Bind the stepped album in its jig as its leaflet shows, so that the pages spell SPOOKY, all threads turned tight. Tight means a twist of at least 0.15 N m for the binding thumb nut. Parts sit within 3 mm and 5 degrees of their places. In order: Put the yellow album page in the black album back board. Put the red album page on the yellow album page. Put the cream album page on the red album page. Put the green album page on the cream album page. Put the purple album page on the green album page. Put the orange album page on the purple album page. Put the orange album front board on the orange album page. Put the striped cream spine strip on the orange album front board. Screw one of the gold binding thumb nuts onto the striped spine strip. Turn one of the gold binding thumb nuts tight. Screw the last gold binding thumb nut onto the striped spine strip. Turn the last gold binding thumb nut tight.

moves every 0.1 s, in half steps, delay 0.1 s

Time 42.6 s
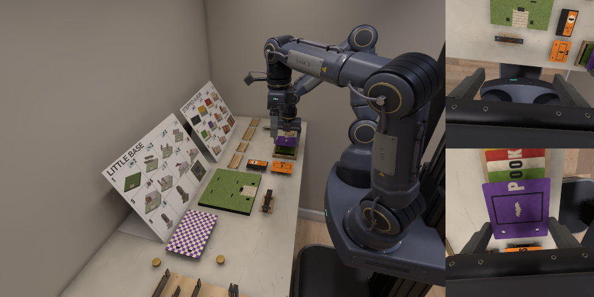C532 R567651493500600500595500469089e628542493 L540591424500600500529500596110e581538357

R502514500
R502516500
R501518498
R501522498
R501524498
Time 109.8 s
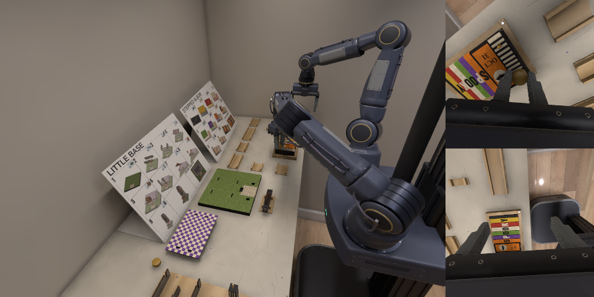C532 R593625529500600500595500468098e649539481 L559654493501600500417500444024e551581416

L501498498500540500500
L500498498502530500500
hold
L501498498500504500500
hold
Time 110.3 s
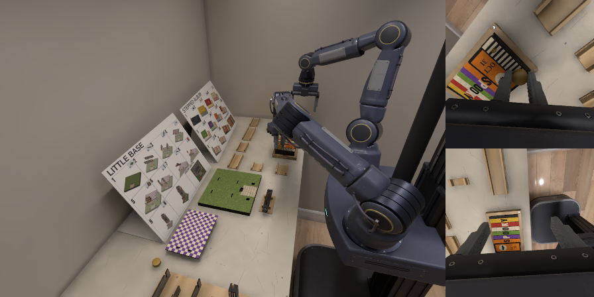C532 R593625529500600500595500468098e649539481 L559654493501600500408501461024e550582416

hold
L501498498500502500512
hold
hold
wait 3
L500496498
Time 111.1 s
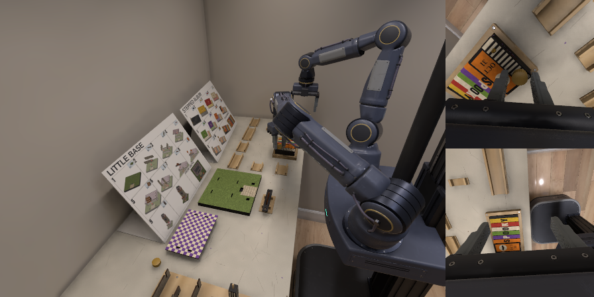C532 R593625529500600500595500468098e649539481 L559654493501600499408501462036e551582416

L499484494500498500500
L495470487500492502500e495490487
L479460464500470502500
L463458439500450500500
L453462423500436500500
